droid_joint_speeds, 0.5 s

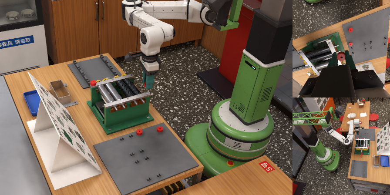R joints 39 84 -85 133 89 -98 -79, 721 132 1051, 0 1 -100, 12 99 1, 26. Torso joints 465. Base. Camera 1356 1221 1953, -40 -68 -61, -89 46 6

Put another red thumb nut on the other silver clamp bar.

[0.22, -0.02, -0.03, 0.19, -0.02, 0.01, -1.66, 1.00, 0.001, 0.000, 0.000, 0.000]
